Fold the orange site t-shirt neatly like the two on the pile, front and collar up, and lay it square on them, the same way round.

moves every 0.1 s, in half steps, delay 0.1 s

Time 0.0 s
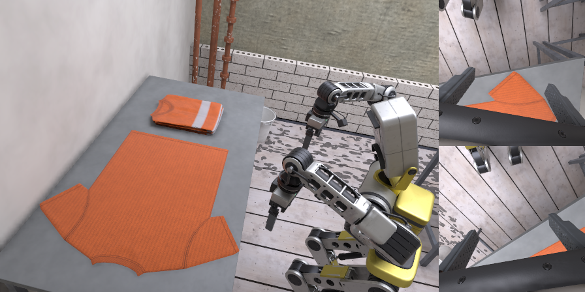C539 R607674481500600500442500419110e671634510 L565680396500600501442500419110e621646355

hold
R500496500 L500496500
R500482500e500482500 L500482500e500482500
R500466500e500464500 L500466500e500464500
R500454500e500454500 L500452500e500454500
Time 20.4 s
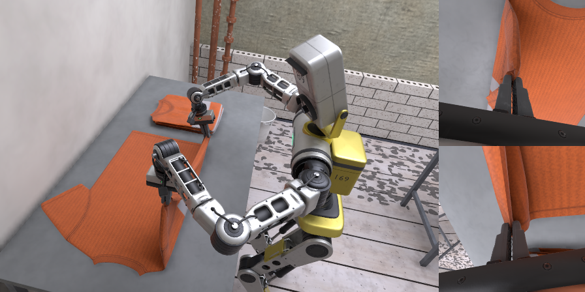C539 R510723540532595493407533518004e557650567 L477698417499600500402499520005e525661364

R485506502500500493500 L445514509501500506500
R486504503500500493500 L447518510
R486504503499500494500 L449520511500500504500
R486506503499500494500 L452524510501500506500
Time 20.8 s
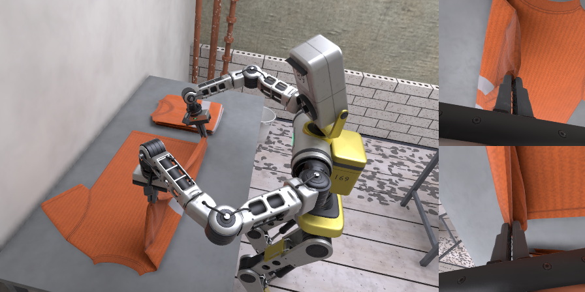C539 R506724540537593492409538518004e553653563 L466700419496600501402496520005e521661371

R486508503498500492500 L454526509501500506500
R487510502498498492500 L455530508500500504500e489500529
R487510502499500494500 L458528507500500504500
L475516506
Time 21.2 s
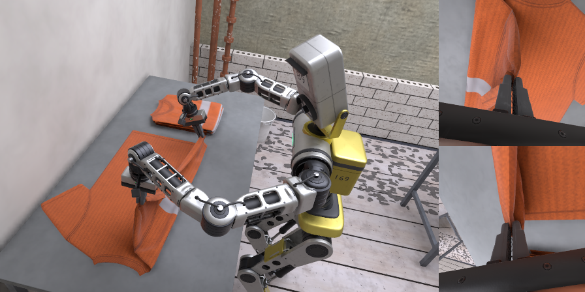C539 R504725541541591491411542518004e549656558 L457705421493600502402493520005e518662378

L492506502
hold
hold
hold
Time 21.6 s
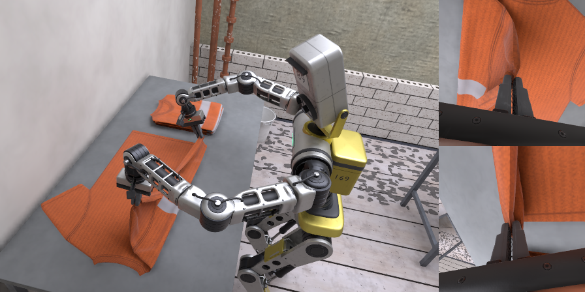C539 R503726541543590491412544518004e548657557 L453708422492600502402491520005e517662381

hold
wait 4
L515492498
R500502500 L534484495499500497500
R500502500501500503500 L540480492
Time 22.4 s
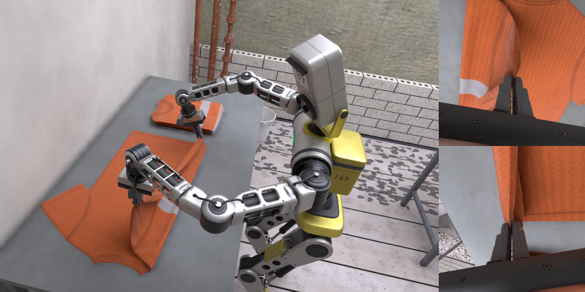C539 R503726541543590491412544518004e548657557 L455707421492600502402492520005e517662380

L540480492500500496500
R500500500501500503500 L540480492499500494500
R500500500501500503500 L540480492499500494500
R500500500500500504500 L539478494
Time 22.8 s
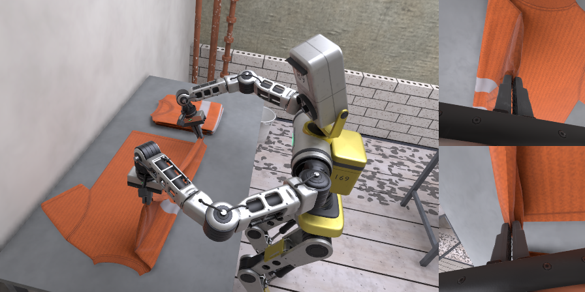C539 R503726541541591491411542518004e548656557 L462704420494600501402494520005e520662373

R502500501500500504500 L539478494500500496500
R502500501502500504500 L540480492499500494500
R500502500 L539482491499500494500
R500502500501500503500 L539480491
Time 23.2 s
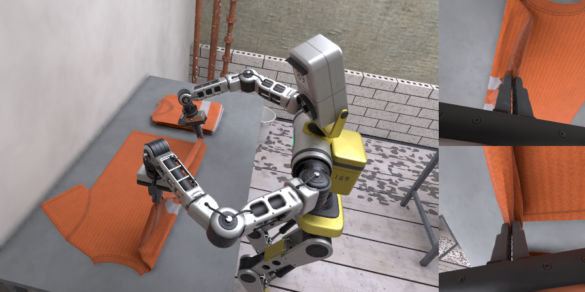C539 R503726541538592492410539518004e550655559 L471699418497600501402497520005e523661368

L535482493500500496500
R500502500501500503500 L515498498
R497504501 L492516502
R496504500 L479528504
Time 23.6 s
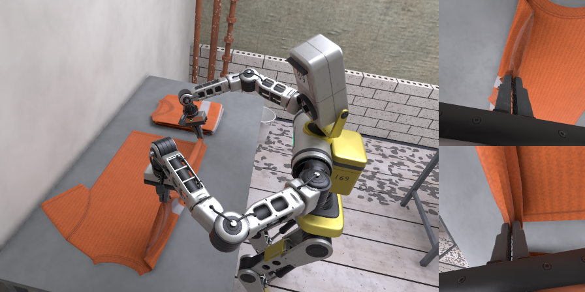C539 R503727541537593492409537518004e550655560 L477696417499600501402499520005e525660365

R497504501 L478528505
R497504501 L478526505
R497504501 L478526505
R498504499 L479526504
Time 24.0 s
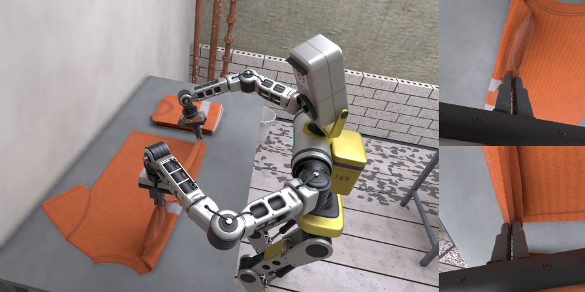C539 R502728541536593492409537518004e550656559 L472703418500600501402500520005e523662368

R497504501 L479526504
R497506501 L478524505
R497506501 L478526505
R497504501 L479526504e490500517
